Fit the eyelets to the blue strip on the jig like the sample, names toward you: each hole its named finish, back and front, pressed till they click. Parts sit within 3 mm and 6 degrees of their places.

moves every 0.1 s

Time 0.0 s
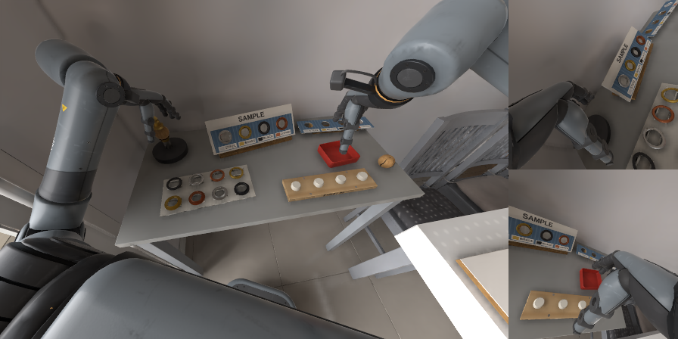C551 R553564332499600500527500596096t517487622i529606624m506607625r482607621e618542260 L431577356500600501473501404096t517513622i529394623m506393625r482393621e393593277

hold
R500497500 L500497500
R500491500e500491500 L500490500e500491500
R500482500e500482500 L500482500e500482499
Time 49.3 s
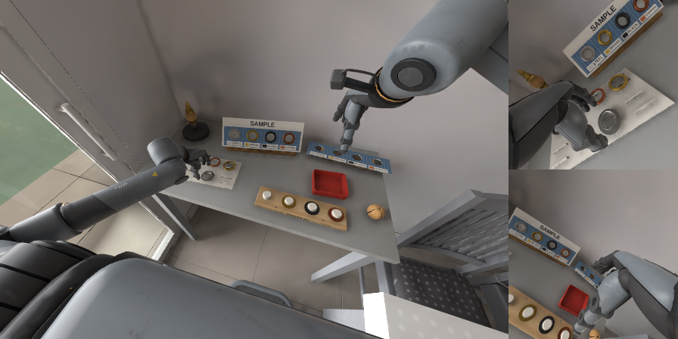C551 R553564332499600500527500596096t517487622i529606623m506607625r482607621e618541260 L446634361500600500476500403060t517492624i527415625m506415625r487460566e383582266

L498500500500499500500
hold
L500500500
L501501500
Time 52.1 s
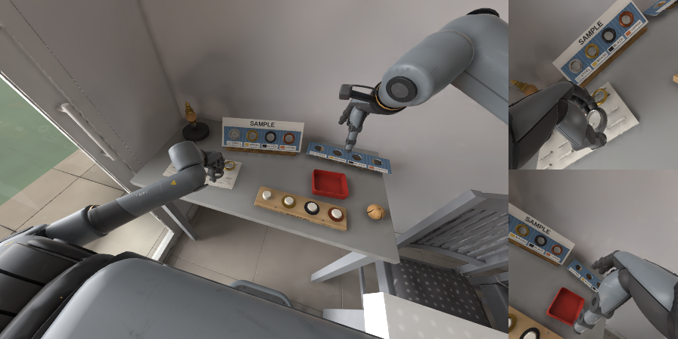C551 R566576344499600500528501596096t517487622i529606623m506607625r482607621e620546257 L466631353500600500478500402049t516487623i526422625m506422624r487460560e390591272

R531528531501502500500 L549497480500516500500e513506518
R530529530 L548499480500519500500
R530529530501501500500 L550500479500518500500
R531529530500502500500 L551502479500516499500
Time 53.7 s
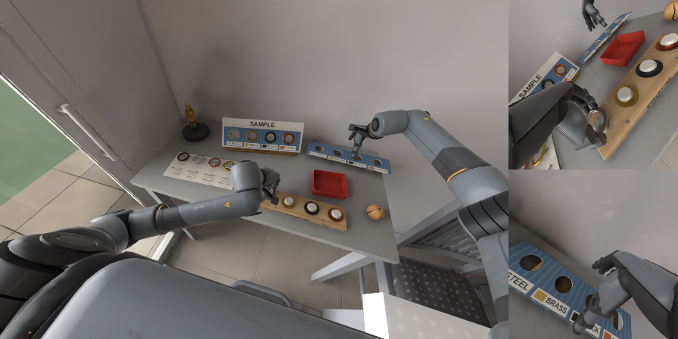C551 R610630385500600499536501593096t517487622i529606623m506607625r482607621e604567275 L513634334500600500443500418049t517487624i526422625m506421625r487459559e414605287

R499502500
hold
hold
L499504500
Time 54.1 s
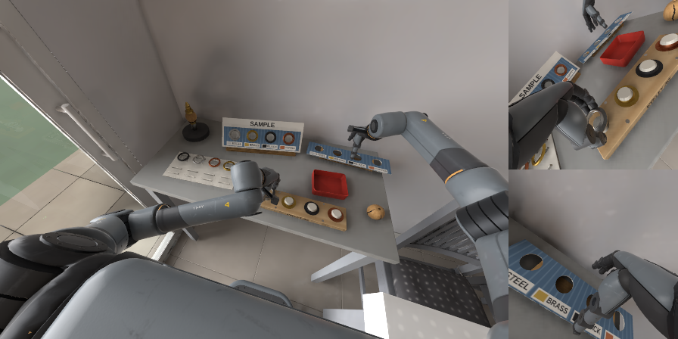C551 R610630385500600499536501593096t517487622i529606623m506607625r482607621e604568275 L513634334500600500443500418049t517487624i526422625m506421625r487459559e414605287

L499509500t500496500i500503500r500499500
L499511500t500499500i500501500m500501500r500499500
L499510500t500501500i500499500m500499500r500501500
L500507500t500501500i500498500m500498500r500501500
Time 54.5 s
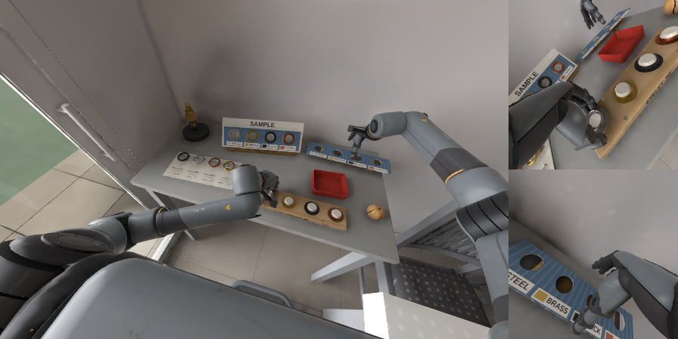C551 R610630385500600499536501593096t517487622i529606623m506607625r482607621e604568275 L512639334500600500443500418051t517488624i526421625m506421625r487459559e414606286

Lt500502500i500498500m500498500
L500501500t500502500i500497500m500497500
Lt500503500i500497500m500497500
Lt500501500i500497500r500500502
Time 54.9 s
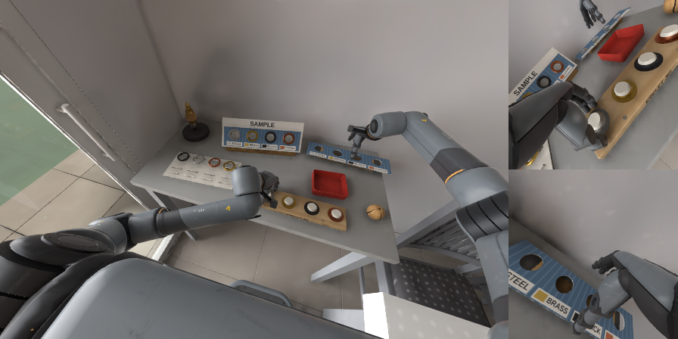C551 R610630385500600499536501593096t517487622i529606623m506607625r482607621e604568275 L512639334500600500443500418057t516491624i527418625m506417625r487459559e414606285

Lr500501504
R500501500501500500500 L500499499r500501505
R499504499 L500495499t500499500r500500505e499497504
R498509498 L500489500
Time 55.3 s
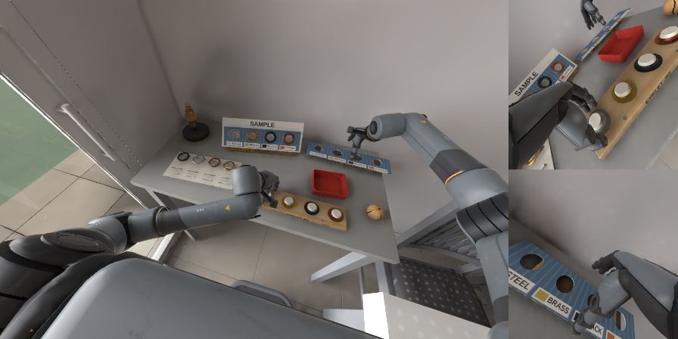C551 R609631385500600500536500593096t517487622i529606623m506607625r482607621e604568275 L512638334500600500443500418057t517490624i527416625m506417625r487460565e413605286

R496515498501500499500 L498478502
R495520498 L495469505t500501500i500499500m500498500r500500501
R496519498501500500500 L487466514
R498516498t500502501i500498501m500497500r500497500 L479468521
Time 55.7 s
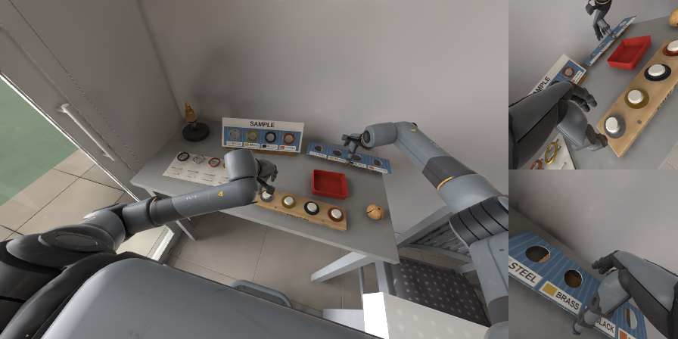C551 R608639384500600501536499593096t517487622i529606624m506607625r482607621e603571274 L508625338500600500443500418059t516491624i527416625m506415625r487460566e412602290

R500512499t500504501i500496501m500495500r500495500 L474470526
R500509500t500504501m500495500r500495500 L473472527
R500505500t500504501i499494500m500495500r500495500 L475475525
R500503500t500508501i499494500m500495500r500495500 L478479521
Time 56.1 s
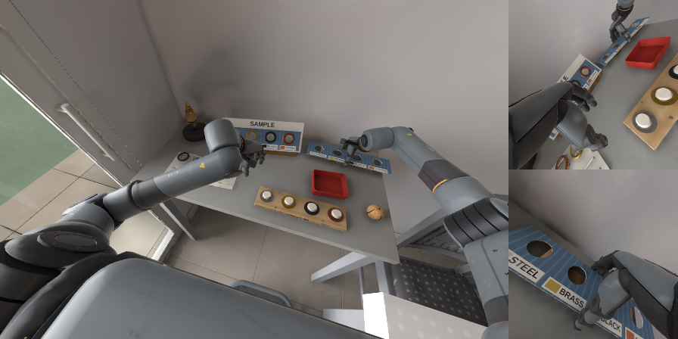C551 R608643384501600501536498593091t517492623i528599625m506600625r483600621e602573274 L497613349500600500443500418059t516491624i527416625m506415625r487460566e406595292

Ri499495500m500495500r500495500 L485486515
R500501500t500501500i500499500m500495500r500495500 L491491509
Rt500503501i500497501m500499500r500499500 L496496505
Rt500508502i500495501
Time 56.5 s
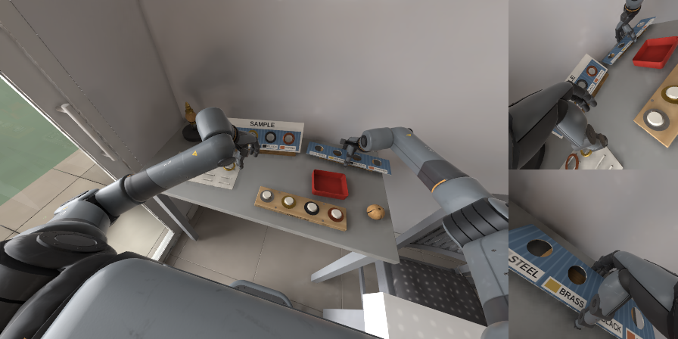C551 R608643384500600502536498593088t517493623i528597625m506597624r483597621e602573275 L494610353500600500443500418059t516491624i527416625m506415625r487460566e404592293

Ri500496501r500499500
Rt500508501r500499500
Rt500507501m500499500
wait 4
R500495500
R500487499e505499496
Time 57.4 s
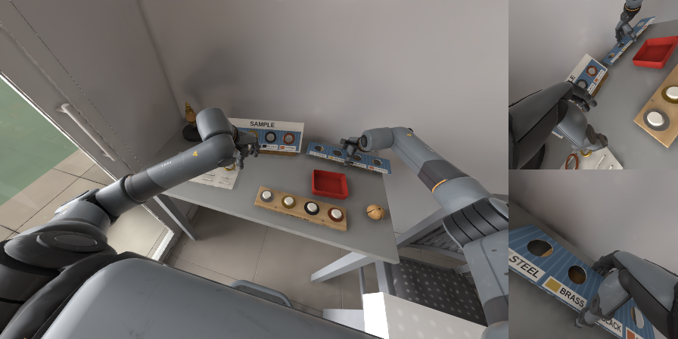C551 R608642384501600501536498593087t517495623i528597625m506598624r483598621e602573275 L494610353500600500443500418059t516491624i527416625m506415625r487460566e404592293

R500474499
R498464497
R492457492
R484458485500499500500 L500500500
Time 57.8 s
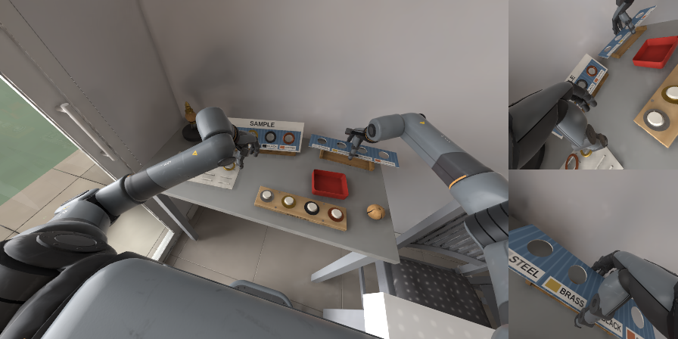C551 R607630383500600502536498593087t517495623i528597625m506598624r483598621e608568271 L494610353500600500443500418059t516491624i527416625m506415625r487460566e404592293

R475467476
R469478469499499500500
R465487465
R463492464499499500500
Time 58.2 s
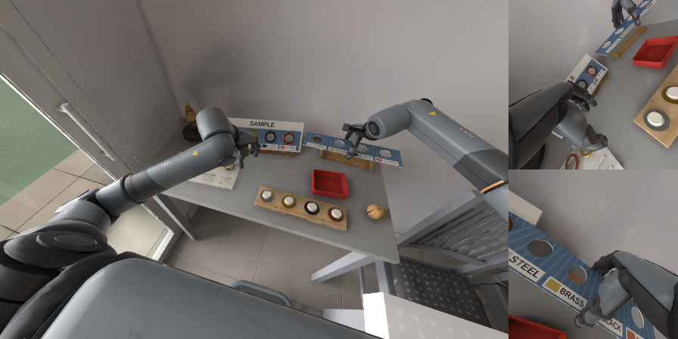C551 R594616371501600503535497594087t517495623i528597625m506598624r483598621e615562263 L494610353500600500443500418059t516491624i527416625m506415625r487460566e404592293

R462496463e510499483
R462499463499498500500
R462503464
R463508465499499501500
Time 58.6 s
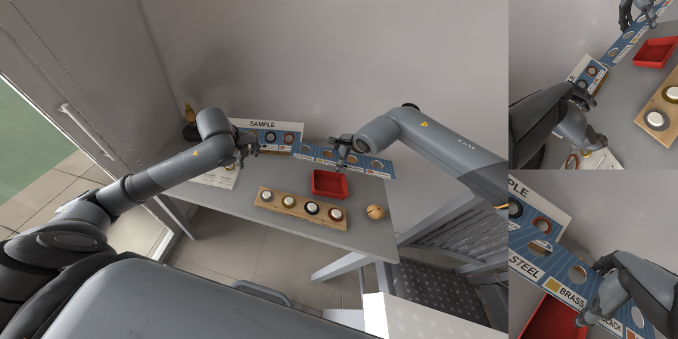C551 R577615356501600503533497594087t517495623i528597625m506598624r483598621e619562257 L494610353500600500443500418059t516491624i527416625m506415625r487460566e404592293

R464514466499499501500
R465519467
R466523468499498500500
R467525468
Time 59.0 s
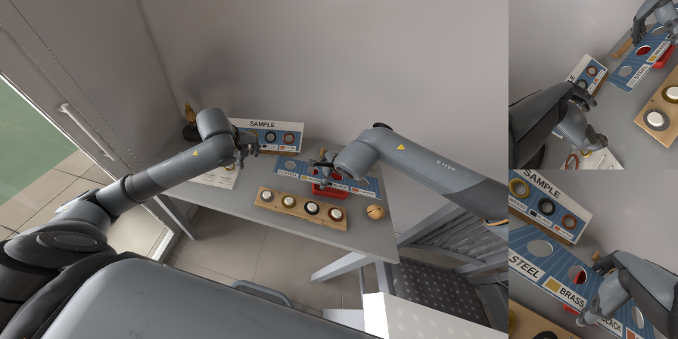C551 R562623342501600502531498595087t517495623i528597625m506598624r483598621e619565255 L494610353500600500443500418059t516491624i527416625m506415625r487460566e404592293

R467523468
R466520468e493520502
R468517470499499500500
R472513473
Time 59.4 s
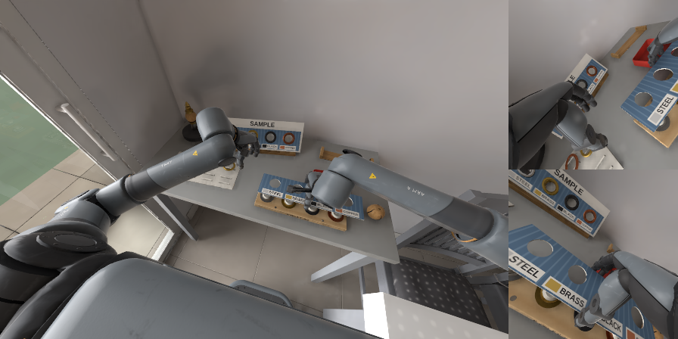C551 R547632328501600502530498595087t517495623i528597625m506598624r483598621e616573256 L494610353500600500443500418059t516491624i527416625m506415625r487460566e404592293

R480508481500499500500
R488505488
R495502495
hold
